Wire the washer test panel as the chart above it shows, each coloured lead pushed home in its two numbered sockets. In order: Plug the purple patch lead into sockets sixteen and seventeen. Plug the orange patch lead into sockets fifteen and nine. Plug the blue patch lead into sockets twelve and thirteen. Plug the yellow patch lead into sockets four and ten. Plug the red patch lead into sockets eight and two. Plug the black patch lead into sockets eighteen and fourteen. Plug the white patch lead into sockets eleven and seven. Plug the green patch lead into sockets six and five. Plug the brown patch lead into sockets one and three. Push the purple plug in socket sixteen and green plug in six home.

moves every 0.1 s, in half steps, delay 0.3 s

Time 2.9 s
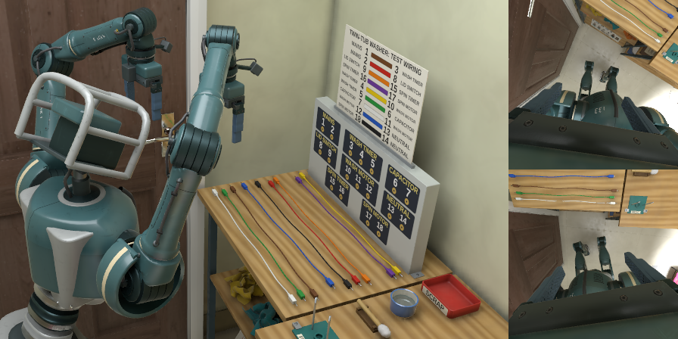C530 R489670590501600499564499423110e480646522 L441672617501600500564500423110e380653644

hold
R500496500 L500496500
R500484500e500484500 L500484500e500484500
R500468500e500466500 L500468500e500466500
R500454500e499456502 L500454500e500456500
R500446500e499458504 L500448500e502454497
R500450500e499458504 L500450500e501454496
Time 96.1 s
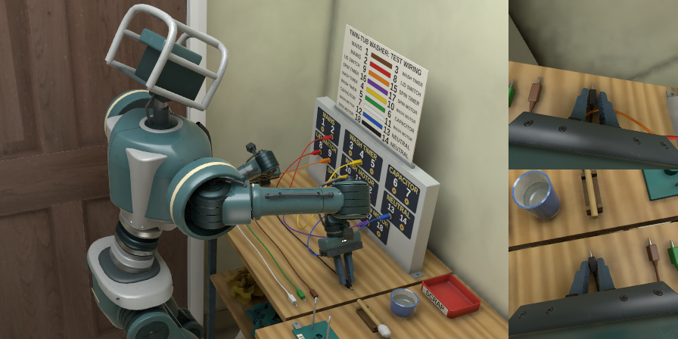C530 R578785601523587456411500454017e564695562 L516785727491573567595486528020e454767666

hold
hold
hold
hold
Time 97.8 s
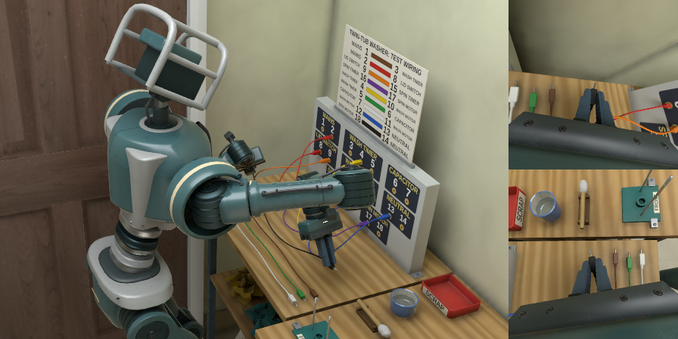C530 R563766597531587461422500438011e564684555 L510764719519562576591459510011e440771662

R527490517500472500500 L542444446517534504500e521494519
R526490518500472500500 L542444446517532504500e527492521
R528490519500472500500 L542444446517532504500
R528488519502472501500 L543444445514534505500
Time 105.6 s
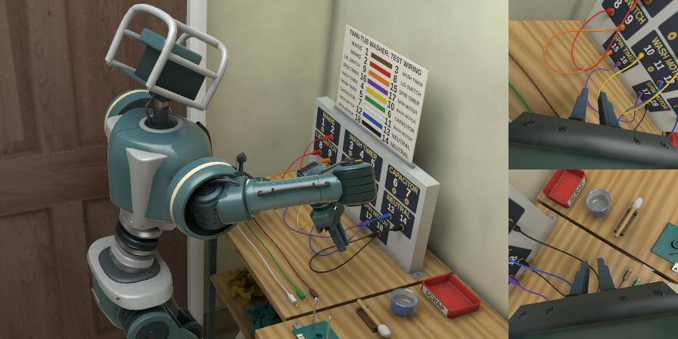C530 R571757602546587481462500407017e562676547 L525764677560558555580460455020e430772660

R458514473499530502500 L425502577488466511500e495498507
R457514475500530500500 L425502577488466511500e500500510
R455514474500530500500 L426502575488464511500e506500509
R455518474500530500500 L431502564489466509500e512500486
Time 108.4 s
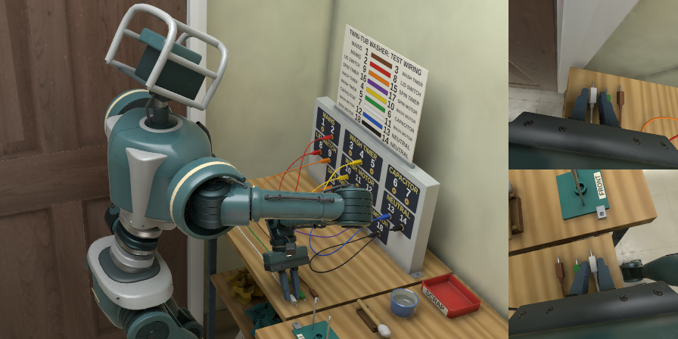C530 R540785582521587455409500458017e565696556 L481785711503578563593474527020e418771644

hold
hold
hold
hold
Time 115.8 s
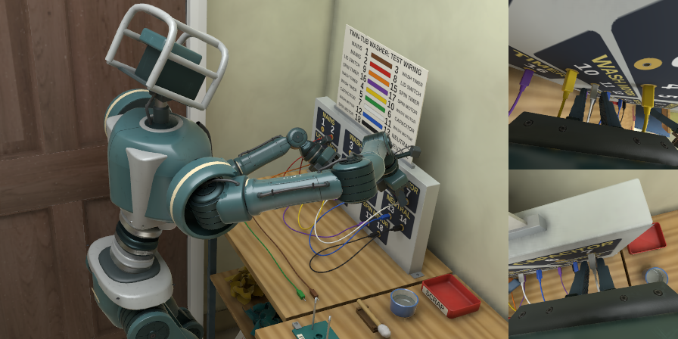C530 R610734627546587520541500409017e562673546 L586756682578553467527423441024e477752675

R446498465499530502500 L433476495505478511500
R448506466499534502500e492482494 L433480498506476512500
R450518467499536502500e494486501 L433488509508474510500
R453528470500538500500e500494507 L432498521510472510500
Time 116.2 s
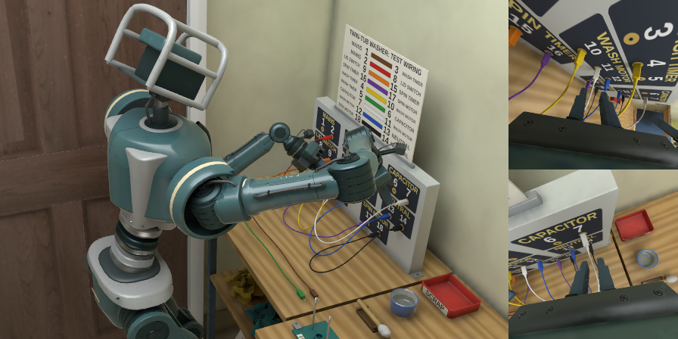C530 R599730620548586514528500404017e559669540 L571751681579556475535426443024e469758673

R456538469500538500500e504502512 L432506531513472509500
R454542471499536502500e504504515 L431510533514472507500
R456542472499536502500 L431510533514474507500
R456542472500538500500 L430510534514474507500
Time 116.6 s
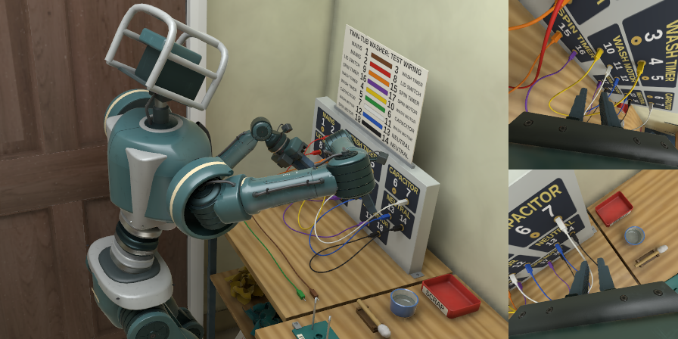C530 R588734613550587501501500400017e558666540 L557749684577563496552433447024e461763671

R456542472500536500500 L431510537514472507500
R454542471500536500500 L429510536513472506500
R454542471500538500500 L430510534513472506500
R453542473499538502500 L429508536515472506500
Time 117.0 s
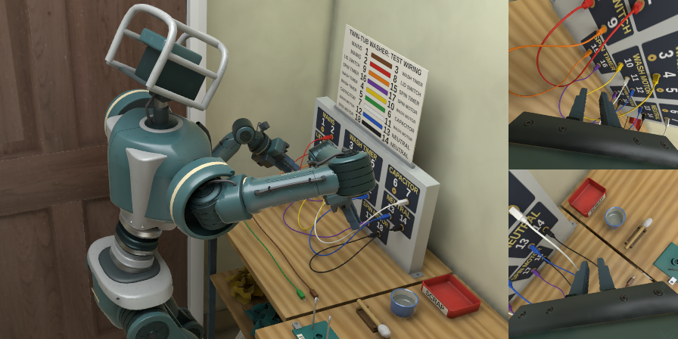C530 R579744607548587487474500403017e560668544 L541751691572567518566441452024e451767670

R455542474499536502500 L430508534514472507500
R454542471500536500500 L427508535514472507500
R453540473500536500500 L428508533514474507500
R453540473500536500500e505522521 L428510533514472507500
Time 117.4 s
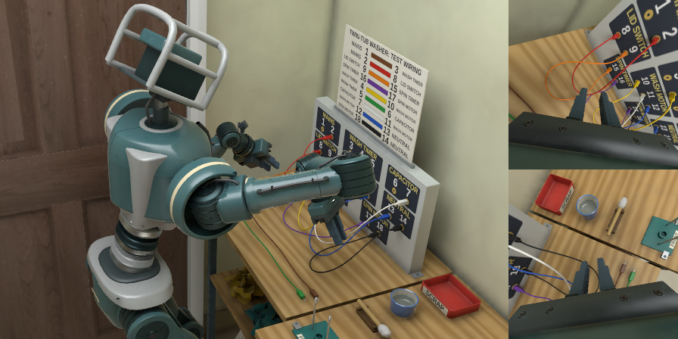C530 R569753601543587474448500414017e561672548 L525753699563567539577449462024e440770669

R457538475500534500500 L432514531509472508500
R458534476500532500500 L436522526502474511500
R462530478499528502500 L441532518494474513500
R468522483499524502500 L450542512484474513500
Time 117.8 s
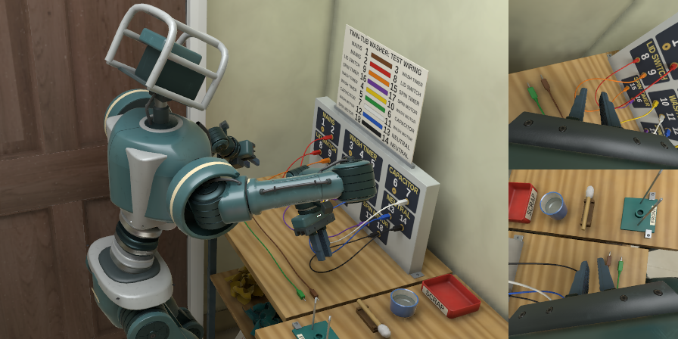C530 R559762595535587464428500431017e563677553 L510755706549565558587457474024e430771667

R470520484500520500500 L453548509478474514500
R471518485500520500500 L455548508478476514500e502502490
R476524486500518500500 L459548506481478514500
R479530488500514500500 L468552504485482511500
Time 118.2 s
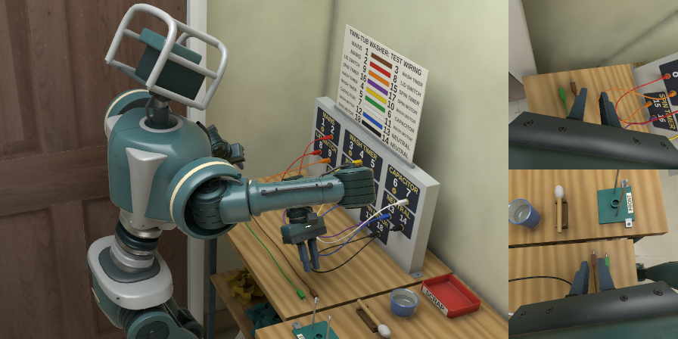C530 R551768590526587458415500447017e564682555 L498762710531573560593464495024e425771663

R486532493500508500500 L479546502490488508500
R494528498500504500500 L490534500
R498520499 L496522499497498501500
hold
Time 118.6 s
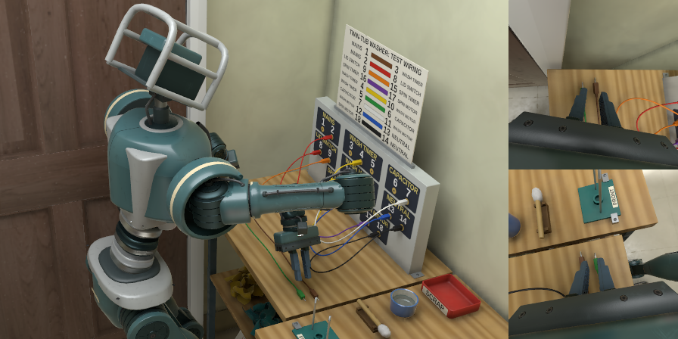C530 R546773587521587455409500457017e564687555 L490773711516583554596473513024e424772660

hold
hold
hold
hold
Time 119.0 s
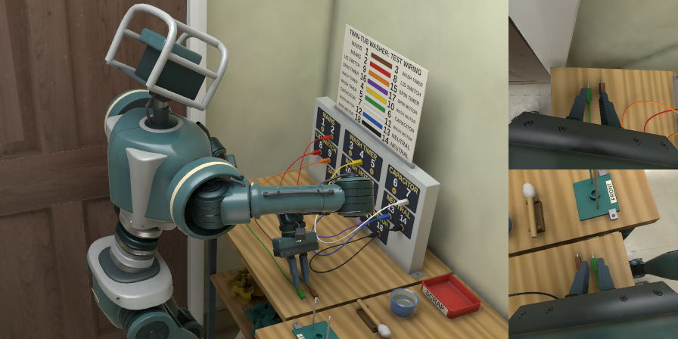C530 R545777587521587455409500459017e565690556 L489777711514584552595474515024e422772658

R500498500
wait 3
R502510501 L502510501
R502522501 L503522499
R501530498 L503530499
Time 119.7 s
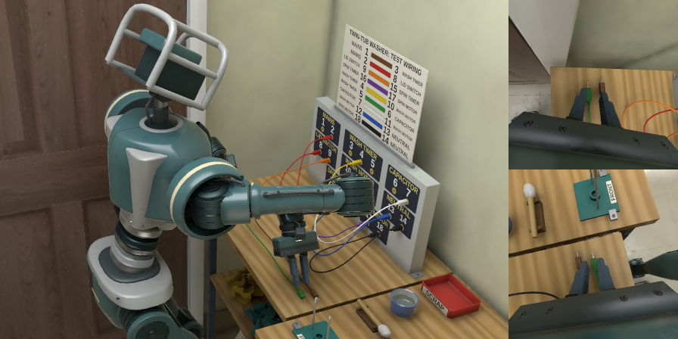C530 R545777587521587455409500458017e565689556 L489777711515584553595474515024e423772658

R501532498 L502532501
R500528500 L500526500
R499520502 L500520500
R500510500 L500510500
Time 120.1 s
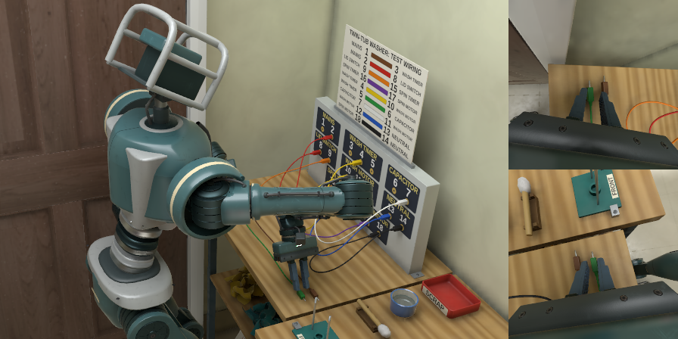C530 R546781587521587454409500459017e565692557 L489782711514584552595474515024e421772656

hold
hold
R499500502500500500483 L500504500500502500476
hold
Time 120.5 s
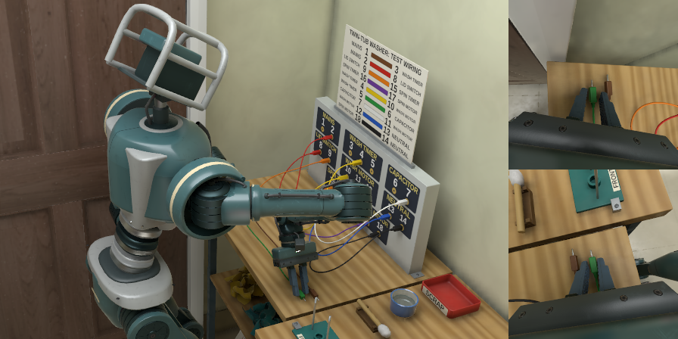C530 R546785587521587455409500458017e565695558 L489785711515584553595474515024e419772655

R500500500
hold
hold
hold
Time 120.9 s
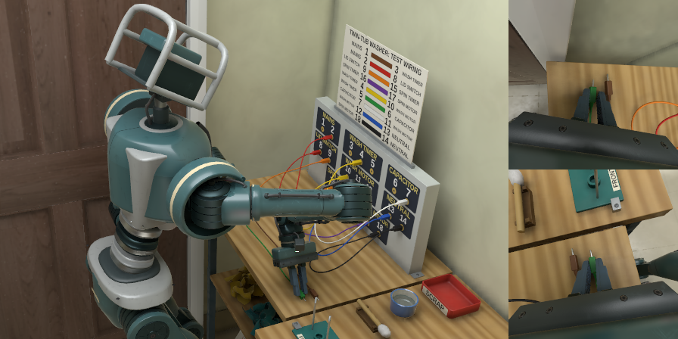C530 R546785587521587455409500458011e565695558 L489785711515584553596474514012e419772655

R500490500 L500494500
R501476503 L501480498e506500512
R500454507500494500500 L506454495498504499500e515500520
R502436511502486501500 L511434491498510496500e527502524
R511432520503478499500 L527432482496518495500e539502525
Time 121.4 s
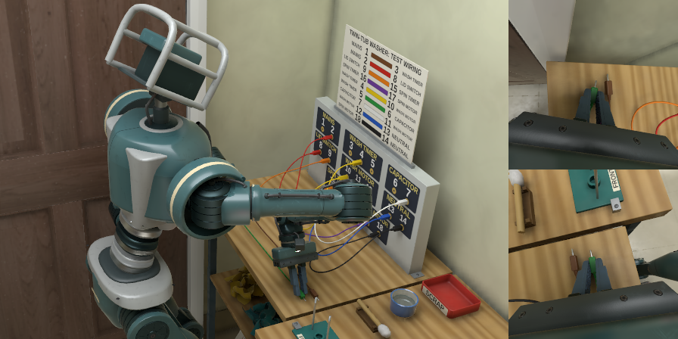C530 R545784587521587455409500458011e565694558 L489785711515584553596474514011e419772655

R521438526504472498500 L544438475496524492500e549502524
R530450533504468498500 L560450469496526492500e556500522
R539460535504466498500 L571460464494528491500
R543464537504464498500 L577464463494530491500
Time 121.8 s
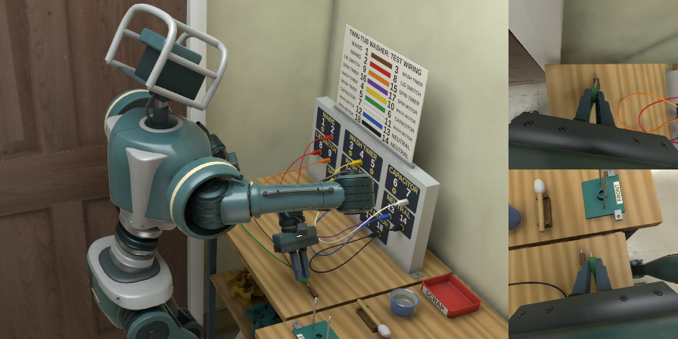C530 R547772590525587458414501450011e564686556 L492773709521584550596472507011e425772660

R544464538504464498500 L577466463495530489500
R543464540506464499500 L577466463495528489500
R541466538506464499500 L577466463494528491500
R543466537504464498500 L578464461494528491500
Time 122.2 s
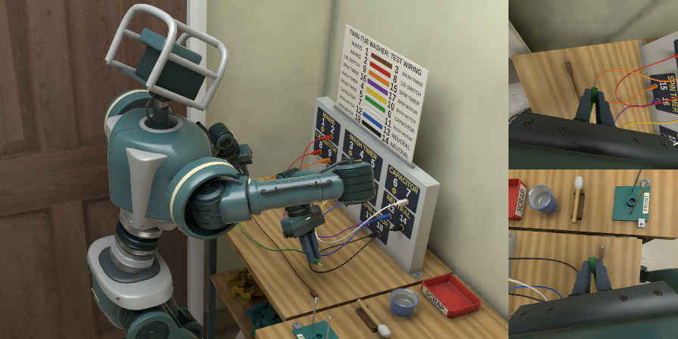C530 R554762597536588468429504430011e563679555 L507763701536584541593466488011e438771664

R541466538504464498500 L574466464495528489500
R540464540506464499500 L574464464495530489500
R541464538506464499500 L575464462494530491500
R540464537504466498500 L573464461494528491500
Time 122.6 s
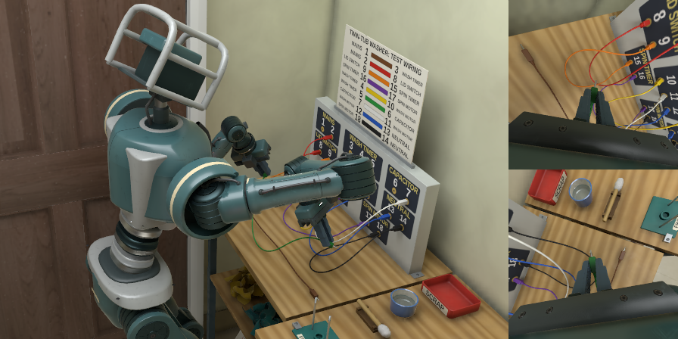C530 R563755606544588482451507413011e562674551 L524755693549582528586459471011e451768665

R540464537504464498500 L575464459495528489500
R539464539506464499500 L573464461495528489500
R539464539506464499500 L573464461495528489500
R540464540504464498500 L572464462494530491500
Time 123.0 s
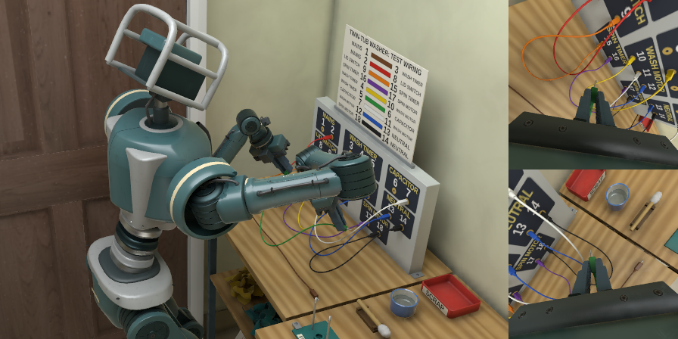C530 R572747614547588497475510404011e561671547 L540747685559579513575451455011e463764665

R539464539505464496500 L573464461494530491500
R537466538507464497500 L572466462495528489500
R539470539506464499500 L575470459495528489500e537464521
R540480540504466498500 L576478460495528489500e531462529
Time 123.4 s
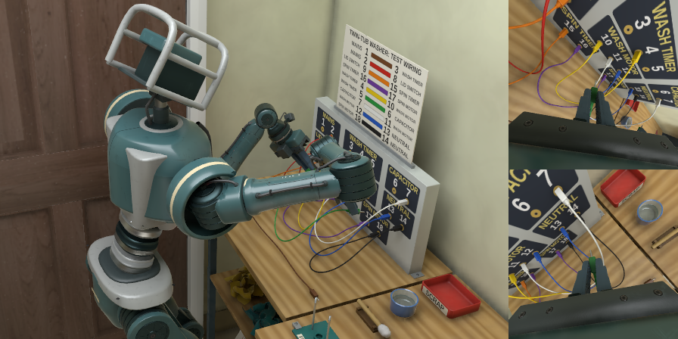C530 R581739623547588513503513401011e560670543 L556740676566575496559445442011e475757665

R542490541504470498500 L577490466494526491500e532462517
R544502535503478499500 L571500479496520492500e531466504
R546508529501486498500 L562506492497514493500
R536506522501492498500 L544506504
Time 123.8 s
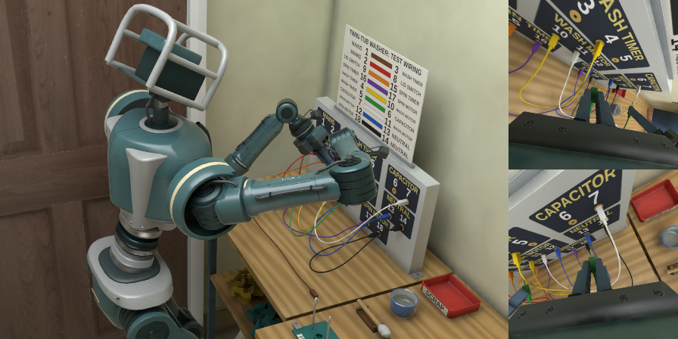C530 R589733631542586528529517406011e561671542 L573733667568570479542439433011e483749669

R523504513 L525506510
L510502507
hold
hold
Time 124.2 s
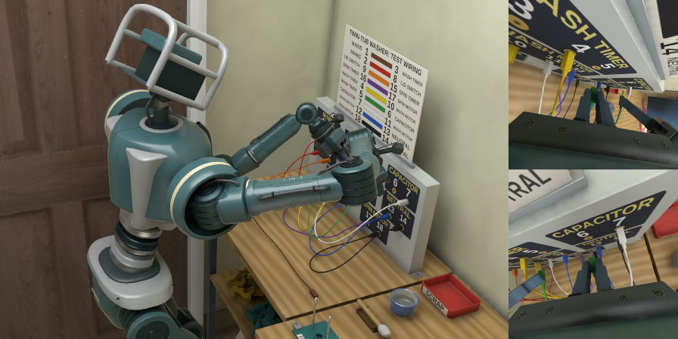C530 R598733638539586534540518410011e562674546 L586734664568566469531435430011e489742669

L499502502
hold
hold
hold
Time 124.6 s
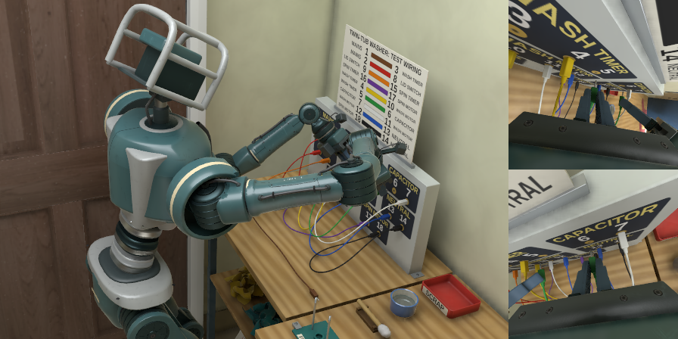C530 R599734638539585534540518410011e562675547 L587734665569566469531435430011e490741670

hold
L502502501
hold
L500500500
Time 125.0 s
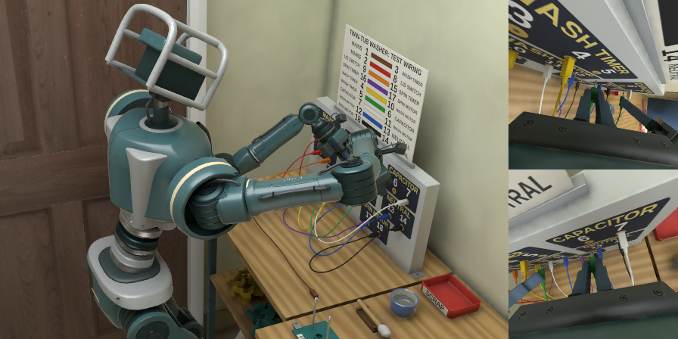C530 R599734638539585534540518410011e562675547 L587734665569566469531435430011e490741670

hold
hold
hold
R507502505 L507502500
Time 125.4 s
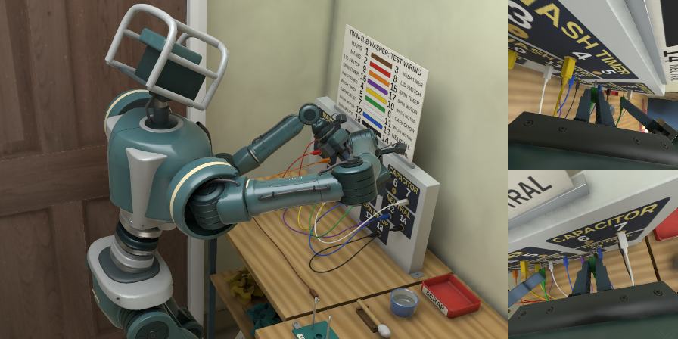C530 R599734638539585534540518410011e562675547 L587734665569566469531435430011e490741670

R514506507 L515504503
R519508511 L523506506
R521506512 L524506507
R524504512e501500520 L526502508
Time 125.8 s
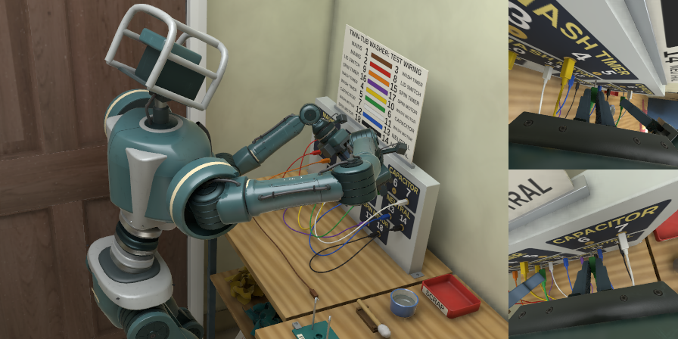C530 R600734639539585534540518410011e562675547 L588735666569566469531435430011e490741670

R526502511 L525500510
R528500512 L528500512500500500500
R528500512 L528500512
R528500512 L528500512
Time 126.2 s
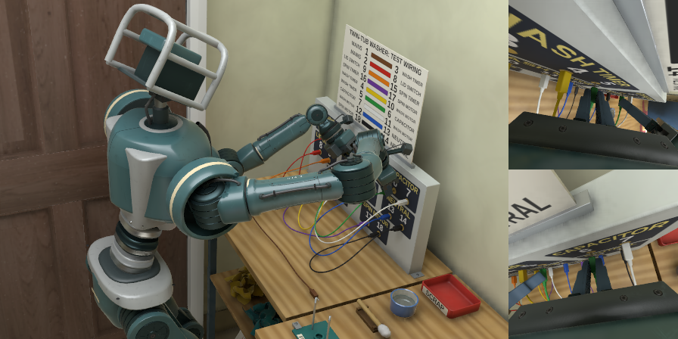C530 R604735641539586534540517410011e563676551 L593735667568566469531436430011e492738670

hold
R520500509 L517500507
R515500506 L511500505
R508500503 L506500502
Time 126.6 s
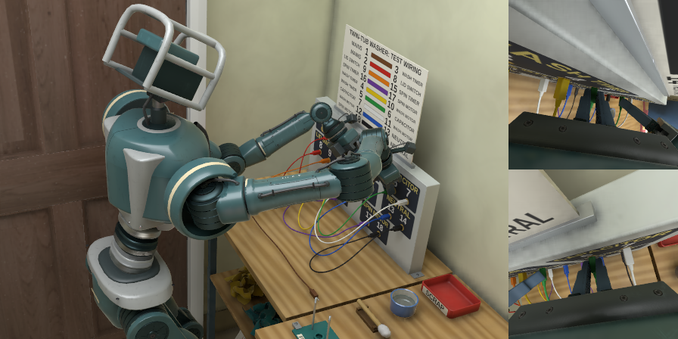C530 R606735642537587533540517410011e563677553 L595735668566568468532436430011e494734671

R500500500 L500500500
R500500500 L498500499
hold
hold
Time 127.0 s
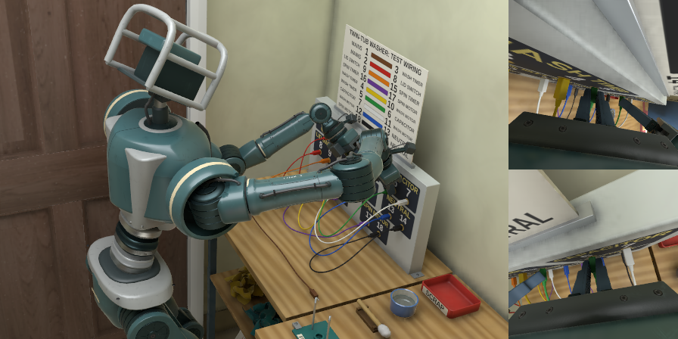C530 R606735642538586534540517410011e563676553 L595735668567567469532436430011e494735671

R500500500500500500510 L500500500500500500513
R500500500500500500506
hold
hold
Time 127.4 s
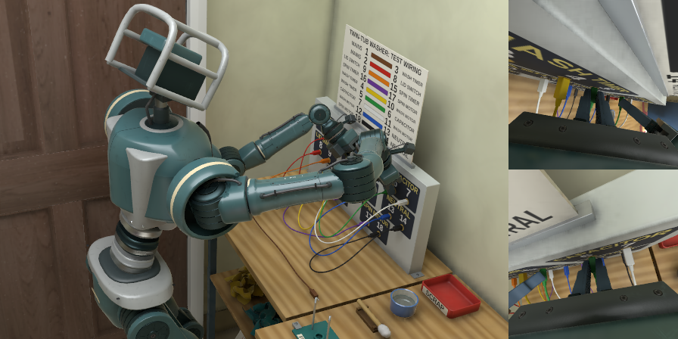C530 R606735642539586534540518410011e563676552 L595735668568566469531436430011e493736671

R498498499 L498500499
R493494495 L488498496
R484488491 L473496493
R471480482500502500500 L451492490501498498500
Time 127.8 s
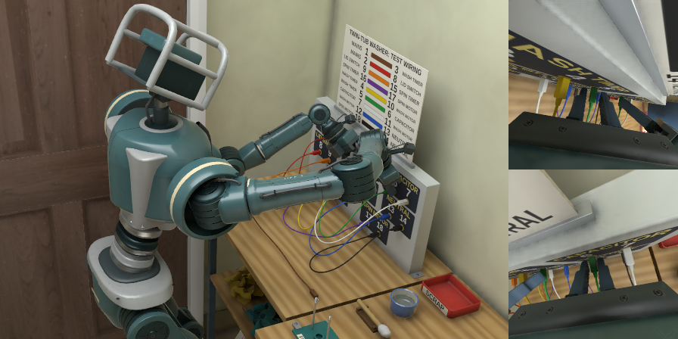C530 R606735642539586534540518410017e563676552 L594735668568566469531436430024e493736671

R462474474500504500500 L429492490501494498500
R463478469500510500500 L418492502504486498500
R467488467497516501500 L415496517508478496500
R471496465496522502500 L412498532510470492500
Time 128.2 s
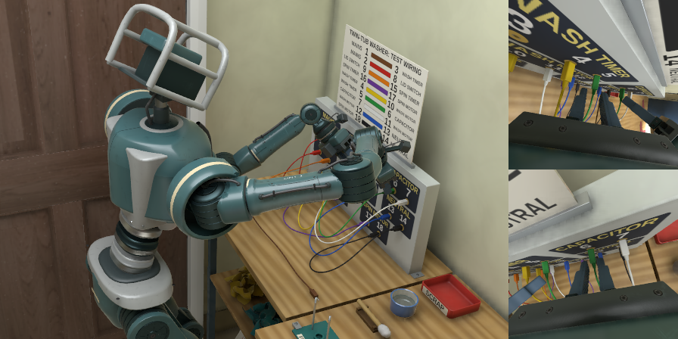C530 R601732639539585534539518410017e562674549 L586734666569566470532436430024e490741670

R473500465496524502500 L412500539510466492500
R473508465496526502500 L415504541509466494500
R473516465496528502500e495486497 L423512541506468495500
R470528462496532502500 L432522543505470496500
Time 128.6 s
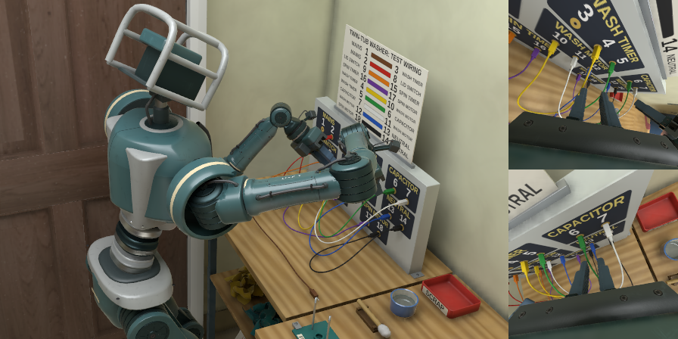C530 R594729631543586527527516405017e560671543 L568733671576564488541438433024e479753669

R467536463494536501500 L439530543503470499500
R467540463494538501500 L443536543500470500500
R467542463494538501500 L445538544500472500500
R466544462496538502500 L446536543500472500500
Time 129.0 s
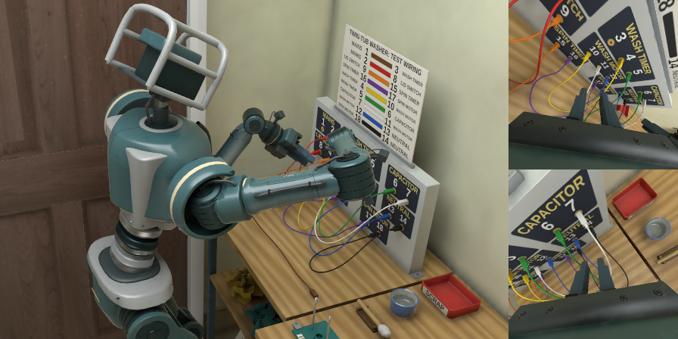C530 R588734623547587515505514401017e560668542 L552736679579561509554439442024e465762668

R466544462495536504500 L444536542500472500500
R464544461495538504500 L444538542501472498500
R465542463494538501500 L444536542501474498500
R465542463494536501500 L444536542500474500500
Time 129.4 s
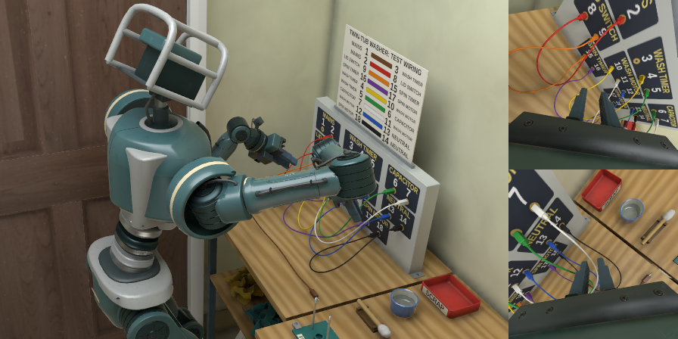C530 R581743615548588498476511403017e560670545 L539744689575561526565439455024e452768665

R465542463496536502500e504512519 L444536542500472500500
R463544462496538502500 L443536541500472500500
R462542464494538501500 L443536541500472500500
R462542464493538503500 L443536541500472500500
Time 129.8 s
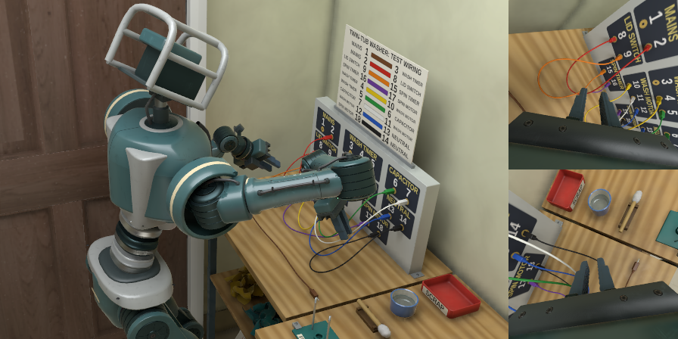C530 R573752607544588482450507413017e562673549 L527753698569561540572439469024e439771661

R465538466496536502500 L445534537499474502500
R468534468496530502500 L450532533496476509500
R473526472496526502500 L453528529494480520500
R475522476497522501500 L458526525491482528500
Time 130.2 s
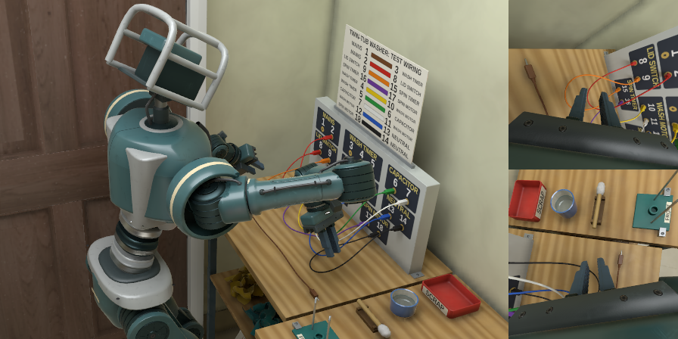C530 R565762599535588467428503431017e563678552 L514760707559561553577438485024e428772654

R478518480497520501500 L461524521488484531500e530500523
R479518481499518502500 L462524520487484532500e531498529
R479518481499518502500 L462522520488484531500
R483526483497516501500 L467528516489488526500
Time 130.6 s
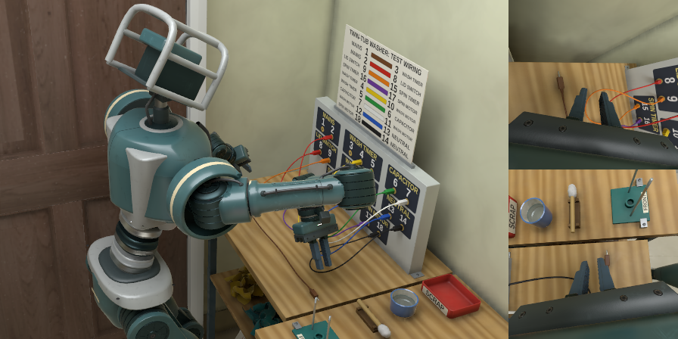C530 R559767593528587459416501446017e564682553 L505766713540571557587451500024e428772653

R486532488497510501500 L475534512491492520500
R492530494500506500500 L485532507495494511500
R497524498 L496524502499498504500
R500514500 L500514500
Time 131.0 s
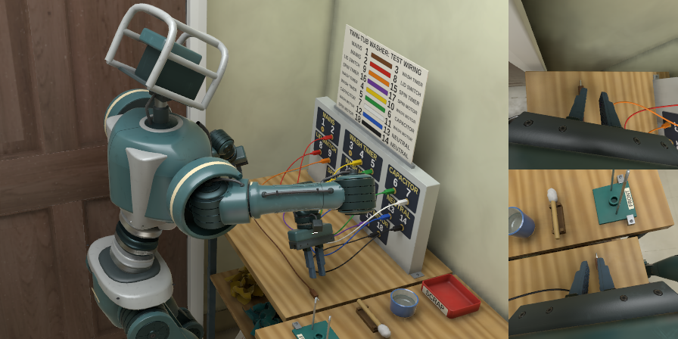C530 R555772589522587455410500457017e564685553 L497772717519582553595471512024e433772658

R500504500 L500506500500500500500
hold
hold
hold
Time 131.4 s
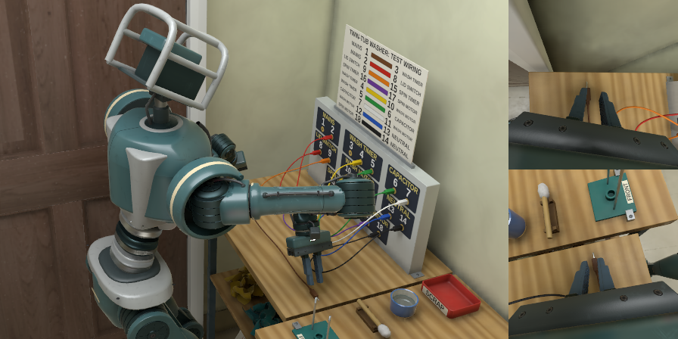C530 R554777589521587455409500458017e565689554 L496777717515584553596474514024e433772658

R500500500
L501498498
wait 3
R500510500 L500512500
R500522500 L499524502
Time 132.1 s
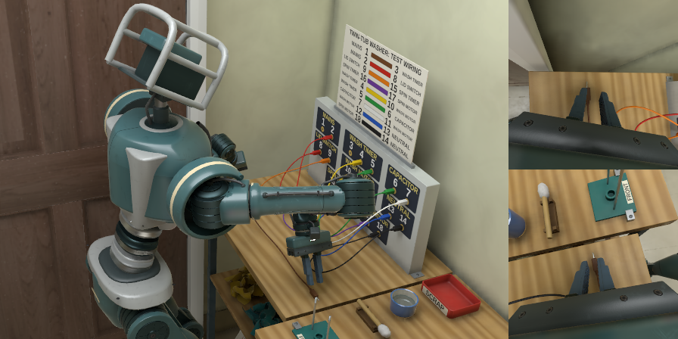C530 R554777588521587455409500458017e565689554 L496777717515584553595474514024e433772658

R498532499500502500500 L499532502
R500534500 L500534500
R500528500 L500528500
R500520500 L500518500
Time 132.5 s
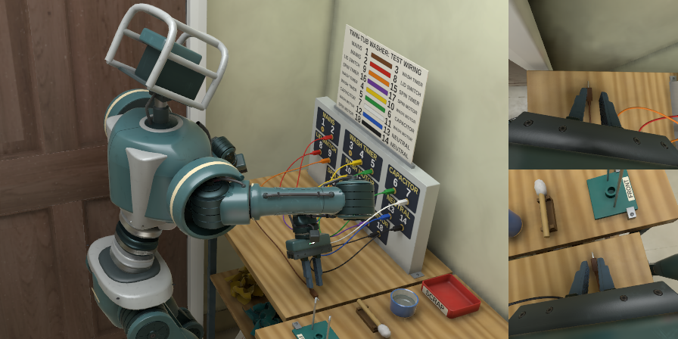C530 R554780588521587455409500458017e565690554 L496780717515584553596474514024e431772657

Re501512498 L500510500
hold
R500500500
hold
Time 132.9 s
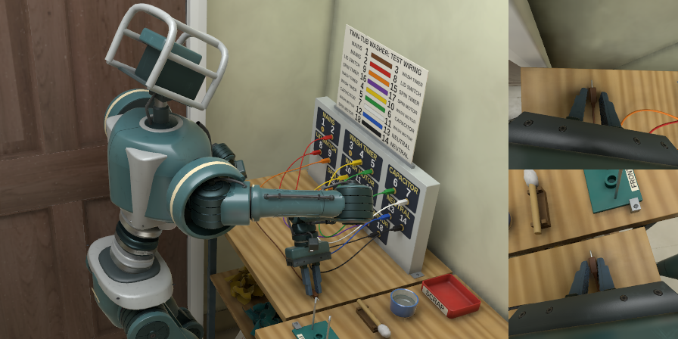C530 R554785588521587455409500459017e565694556 L496785717515583553595474514024e429772655

R500500500499500502483 L500506500499500502476
hold
R500500500500500500500
hold
hold
